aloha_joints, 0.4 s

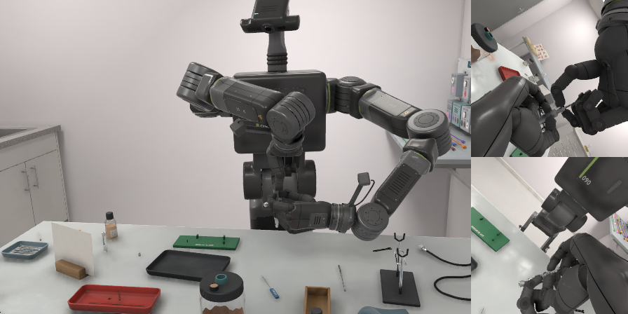R joints 104 -1 -116 49 146 -112 -135, 441 -29 192, -9 -2 -100, -100 -5 9, 1, tips 17 34 107, 19 55 108, 6 44 74, -10 40 66, -22 39 60. L joints 78 28 -114 75 -147 -57 -38, 437 -39 176, -65 -73 21, -75 67 2, 0, tips 18 -36 106, 19 -55 108, 7 -45 62, -11 -43 55, -23 -42 51. Torso joints 370. Base. Camera 1377 -72 502, -97 -5 -24, -4 100 -4
[1.365, 0.480, -1.987, 1.312, -2.561, -1.002, -0.658, 0.00, 0.018, -0.036, 0.106, 0.019, -0.055, 0.108, 0.007, -0.045, 0.062, -0.011, -0.043, 0.055, -0.023, -0.042, 0.051, 1.816, -0.009, -2.025, 0.863, 2.542, -1.956, -2.355, 0.01, 0.017, 0.034, 0.107, 0.019, 0.055, 0.108, 0.006, 0.044, 0.074, -0.010, 0.040, 0.066, -0.022, 0.039, 0.060, 0.370, 0.000, 0.000, 0.000]

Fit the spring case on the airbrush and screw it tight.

[1.365, 0.480, -1.987, 1.313, -2.561, -1.002, -0.659, 0.00, 0.020, -0.055, 0.095, 0.024, -0.035, 0.090, 0.007, -0.045, 0.062, -0.011, -0.043, 0.055, -0.022, -0.042, 0.050, 1.749, 0.203, -1.816, 1.045, 2.509, -1.708, -1.841, 0.00, 0.018, 0.041, 0.103, 0.020, 0.049, 0.104, 0.006, 0.044, 0.071, -0.010, 0.040, 0.063, -0.021, 0.039, 0.057, 0.370, 0.000, 0.000, 0.000]
